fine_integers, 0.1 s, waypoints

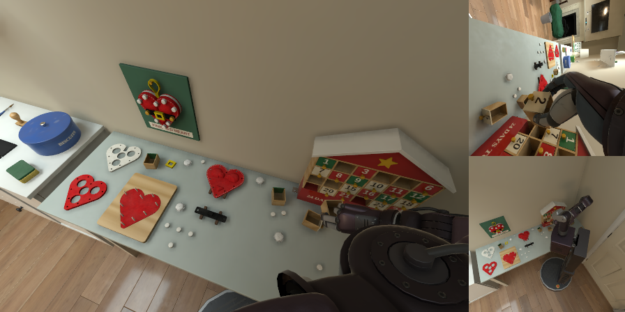R 190 -363 1000, 50 -26 -82, 46 89 0, 41, tips 12 12 104, 20 65 106, 6 65 105, -8 34 48, -18 33 44. Base. Head -26 52. Camera 117 -36 1521, 56 -27 -78, -44 -90 0
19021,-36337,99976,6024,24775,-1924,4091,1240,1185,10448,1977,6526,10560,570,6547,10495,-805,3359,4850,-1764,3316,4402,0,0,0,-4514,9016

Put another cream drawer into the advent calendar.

23548,-40754,103976,9026,23898,-2865,2695,1378,3036,10126,1881,5530,10426,543,5636,10286,-811,3367,4822,-1732,3320,4404,21,8,3,-4488,9007
